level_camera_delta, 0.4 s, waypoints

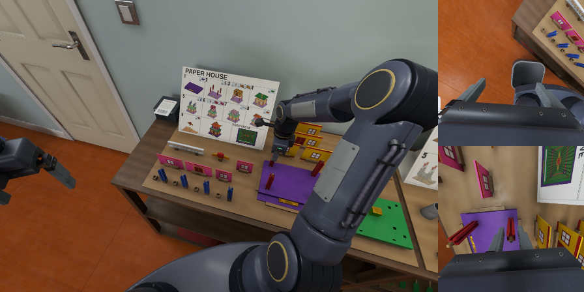R 220 621 460, 0 100 0, 29 0 96, 28. L -367 364 182, 0 100 0, 96 0 29, 110. Base. Camera 726, 0 78 63, 100 0 0

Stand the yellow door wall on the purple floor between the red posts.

R510440510500501500500 L500500500500500500500 B500500500
